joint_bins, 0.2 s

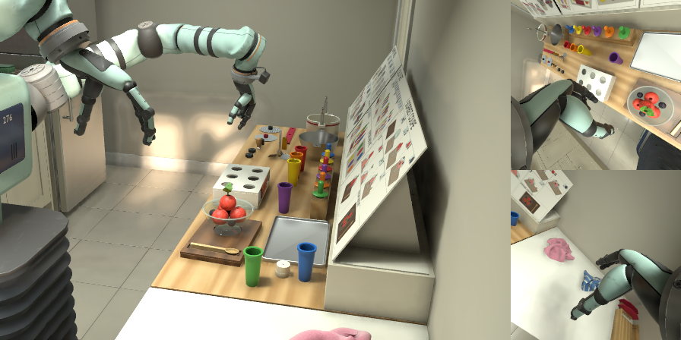R joints 112 85 -67 99 -120 107 -173, 480 -290 463, 0 0 -100, 100 0 0, 81, tips 13 -10 103, 18 89 104, 3 90 105. L joints 106 72 -93 74 148 -131 137, 507 370 289, -34 -35 -87, -22 -87 43, 33, tips 13 -8 105, 13 -70 106, 5 -37 62. Torso joints 284. Base. Camera 795 -970 697, -16 92 -36, 98 18 3

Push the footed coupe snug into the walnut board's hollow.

done
